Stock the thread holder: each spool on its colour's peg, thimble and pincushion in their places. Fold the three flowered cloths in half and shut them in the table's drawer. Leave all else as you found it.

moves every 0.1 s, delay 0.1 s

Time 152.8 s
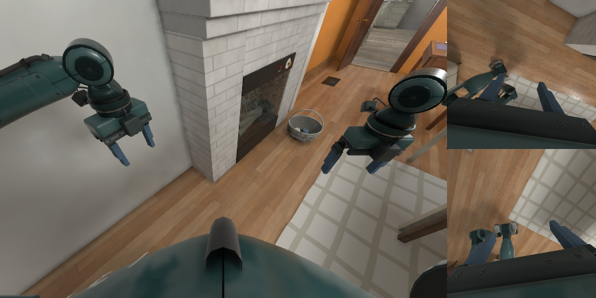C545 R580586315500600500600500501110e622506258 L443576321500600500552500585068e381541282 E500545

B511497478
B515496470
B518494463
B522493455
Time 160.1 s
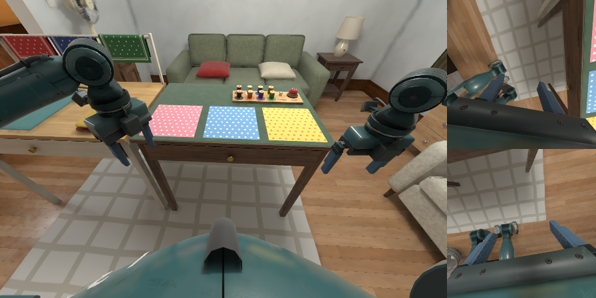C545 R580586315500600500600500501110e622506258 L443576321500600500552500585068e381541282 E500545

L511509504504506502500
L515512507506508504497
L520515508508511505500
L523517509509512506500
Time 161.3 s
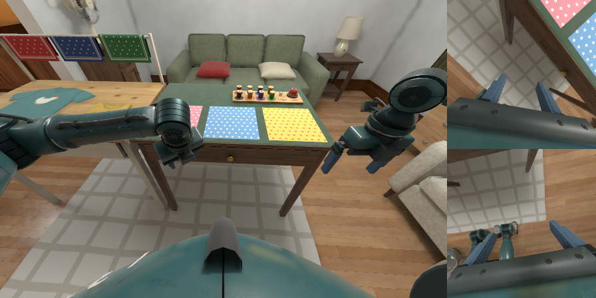C545 R580586315500600500600500501110e622506258 L468595332486592535585493552062e402549300 E500545

L524516510509512505500
L525517509509513506500
L525517509510513506500
L525516510509512505500
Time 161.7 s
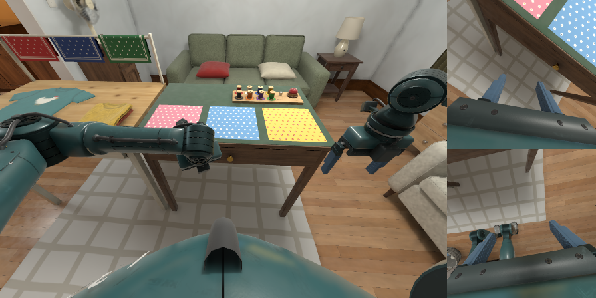C545 R580586315500600500600500501110e622506258 L479603336486585550594495534062e412551304 E500545

L523517512508511504500
L521517514508510504500
L518518516507508502500e515506503
L515519519505507501500e513505502
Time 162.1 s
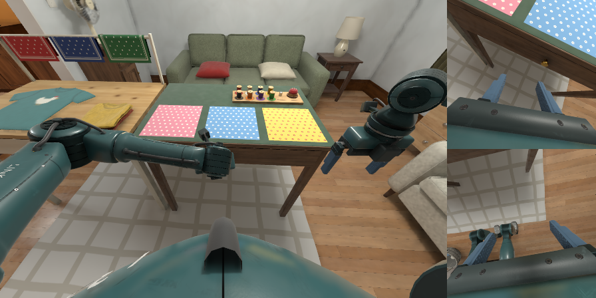C545 R580586315500600500600500501110e622506258 L489611342489577563598499518062e421555307 E500545

L513519521504506500500e511507501
L513519522504505500500e511509500
L513520522504505500500e513509500
L513519522505506500500
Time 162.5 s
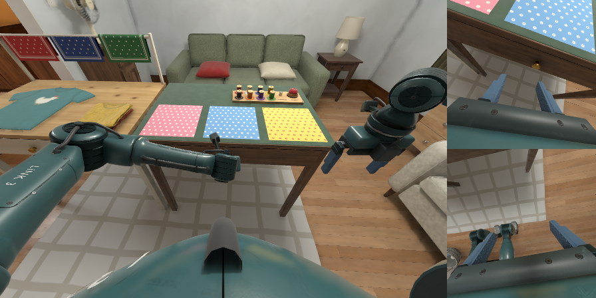C545 R580586315500600500600500501110e622506258 L495619351494572569600500509062e427558307 E500545

L513519522505506500500
L512519522504505500500
L511518519504504499500
L509514516503504499500
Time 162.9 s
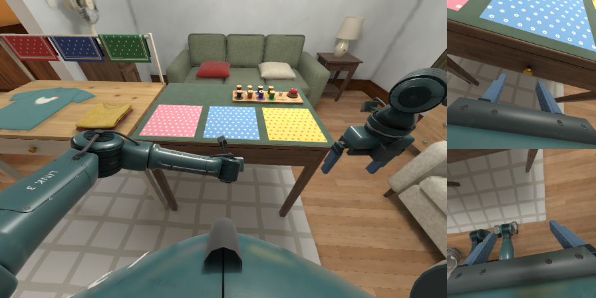C545 R580586315500600500600500501110e622506258 L501627361499567574600500500062e433562307 E500545

L507510512502503500500
L504506507501502500500
L502503503501501500500
hold
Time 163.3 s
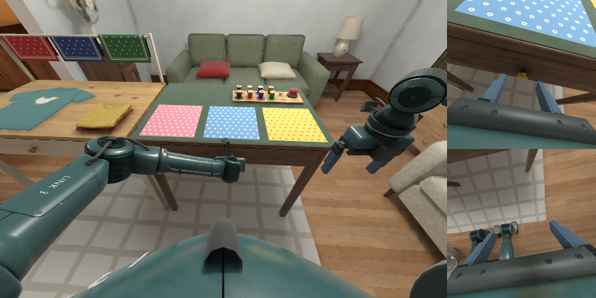C545 R580586315500600500600500501110e622506258 L504632366503565576600500496062e437565306 E500545

hold
hold
L500501501500500500495
L500503503500500500493
L501505505
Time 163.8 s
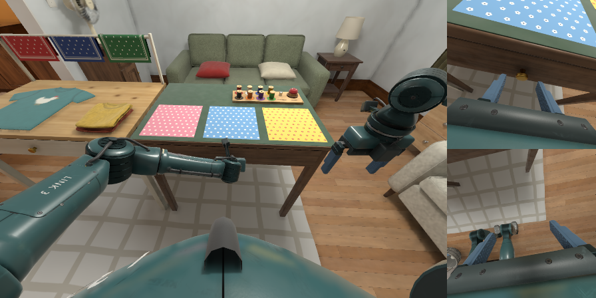C545 R580586315500600500600500501110e622506258 L504633367503564577600500495062e437566306 E500545

L501507506
L501508508e507501500
L501508509500500499495
L501507508
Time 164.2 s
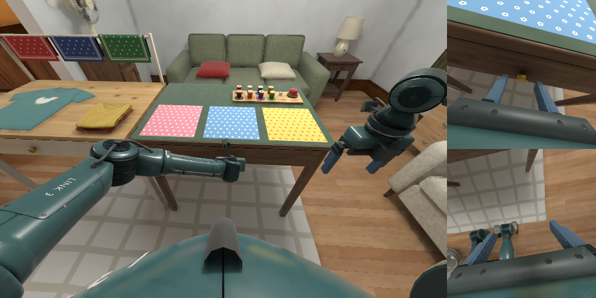C545 R580586315500600500600500501110e622506258 L505636369503564577600501495055e439567306 E500545

L501507507500500500500
L501505507
L500504506
L500503503
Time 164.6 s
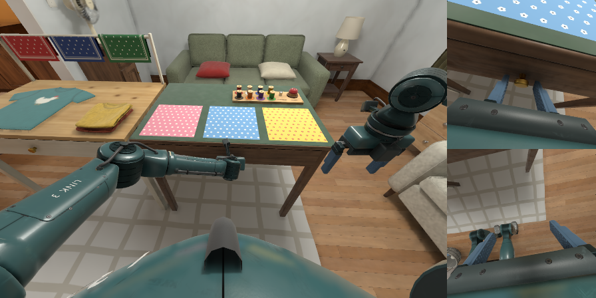C545 R580586315500600500600500501110e622506258 L505639373503564577600500496050e442568305 E500545

L500502502
hold
hold
L500500500500500500460
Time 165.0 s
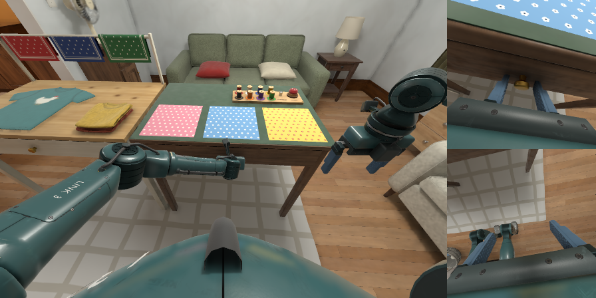C545 R580586315500600500600500501110e622506258 L505640374503564577600500496050e443569305 E500545

L500500500500500500460
L500500500500500500460
L500500500500500500462
hold
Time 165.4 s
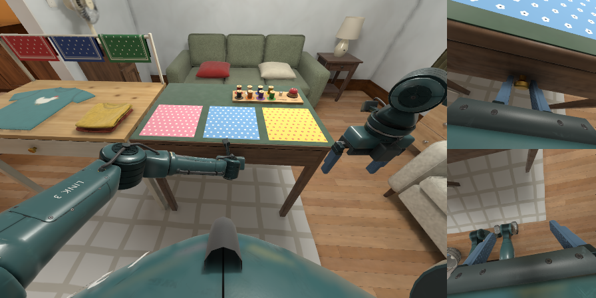C545 R580586315500600500600500501110e622506258 L505640374503564577600500496029e443569305 E500545

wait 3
L500500499
L500500498
L500500496
L500500494
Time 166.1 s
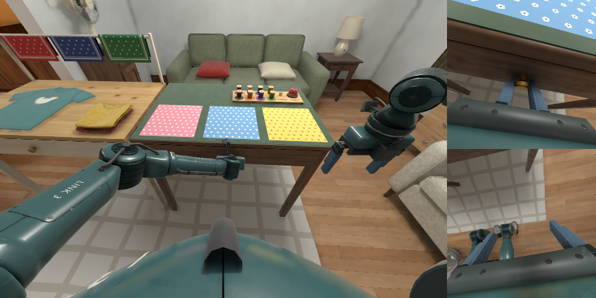C545 R580586315500600500600500501110e622506258 L505640374503564577600500496028e442569305 E500545

L500500493
L500500493
L500500494
L500500494
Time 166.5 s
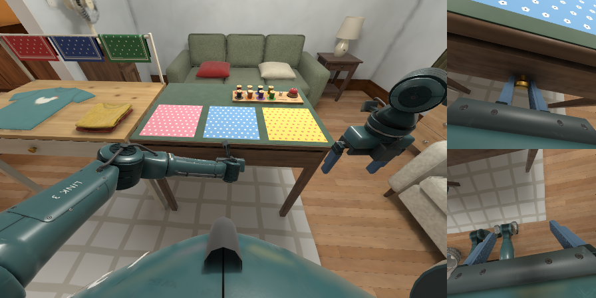C545 R580586315500600500600500501110e622506258 L505640371503564577600500496028e441569305 E500545

L500500494
L500500493
L500500494
L500500495
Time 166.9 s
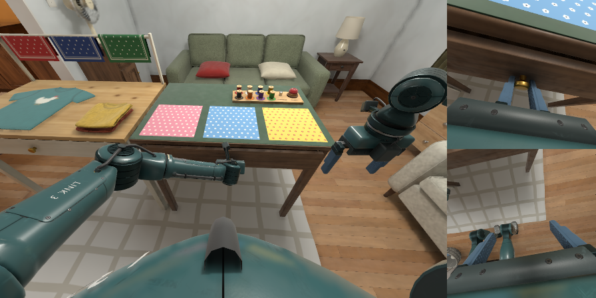C545 R580586315500600500600500501110e622506258 L505639369503564577600500496028e440570305 E500545

hold
hold
hold
L500500498
L500500496
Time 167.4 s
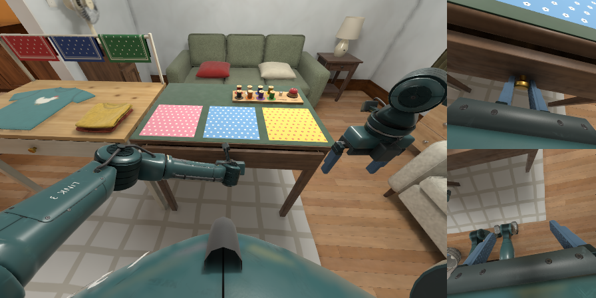C545 R580586315500600500600500501110e622506258 L505639368503564577600500496028e440570305 E500545

L500500492
L500500488
L499500485
L499500482
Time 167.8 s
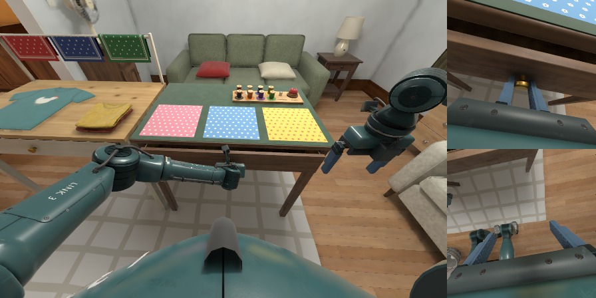C545 R580586315500600500600500501110e622506258 L504639364503564577600500496028e438570304 E500545

L499500481
L499500481
L499500481
L499500481
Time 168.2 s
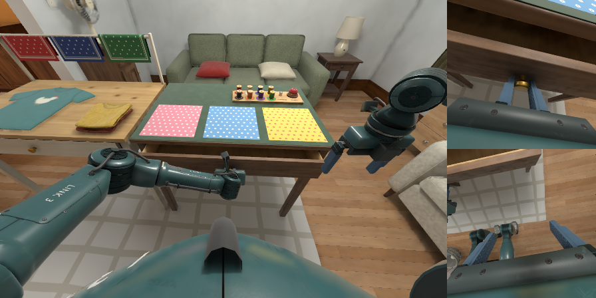C545 R580586315500600500600500501110e622506258 L504639356503564577600500496028e436572303 E500545

L499500481
L499500482
L499500481
L499500481
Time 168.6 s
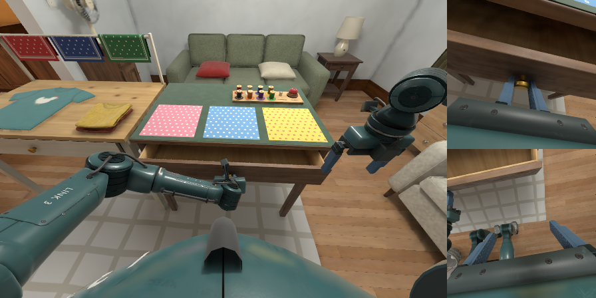C545 R580586315500600500600500501110e622506258 L504639348503564577600500496028e434573302 E500545

L499500481
L499500481
L499500481
L499500481
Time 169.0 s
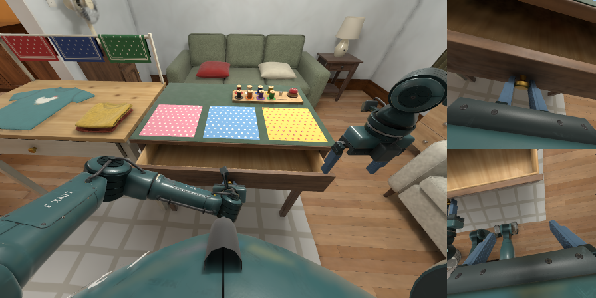C545 R580586315500600500600500501110e622506258 L503639340503564577600500496028e432576301 E500545

L499500481
L499500481
L499500482
L499500484
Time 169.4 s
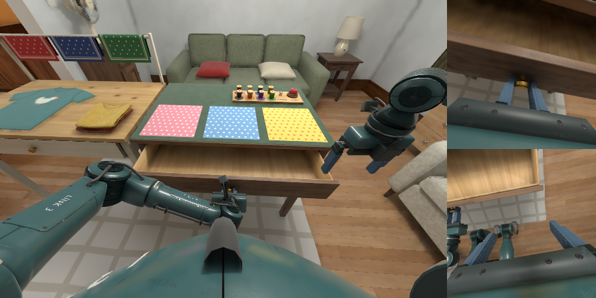C545 R580586315500600500600500501110e622506258 L503640331503564577600500496028e432578299 E500545

L499500487
L500500491
L500500495
hold
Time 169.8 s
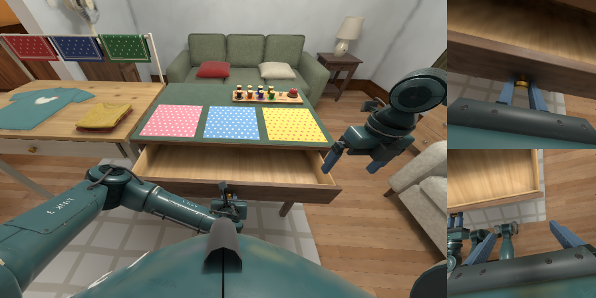C545 R580586315500600500600500501110e622506258 L503640327503564577600500496028e431580298 E500545

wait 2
L500500498
L500500497
L500500495
L500500494
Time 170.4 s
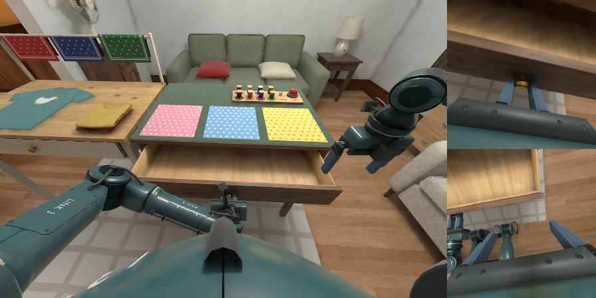C545 R580586315500600500600500501110e622506258 L503640326503564577600500496028e431580298 E500545

L500500494
L500500493
L500500493
L500500493
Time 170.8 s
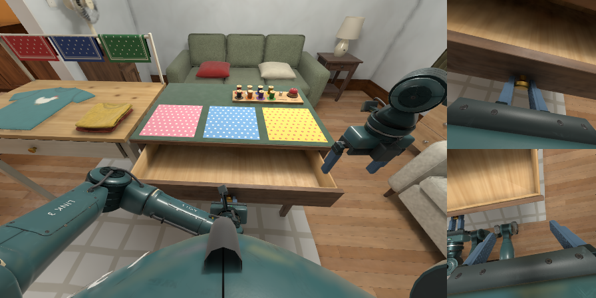C545 R580586315500600500600500501110e622506258 L503640323503564577600500496028e431581298 E500545

L500500493
L500500493
L500500494e501499501
L500500494
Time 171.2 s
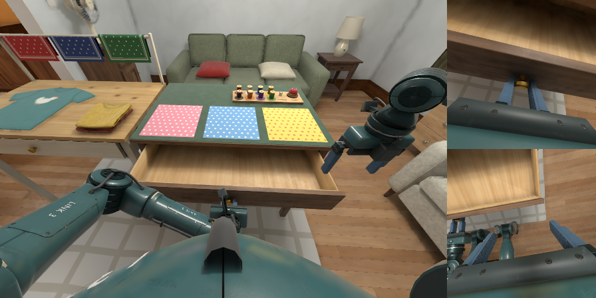C545 R580586315500600500600500501110e622506258 L503640321503564577600500496028e432582297 E500545

L500500494
L500500493
L499500493
L499500493
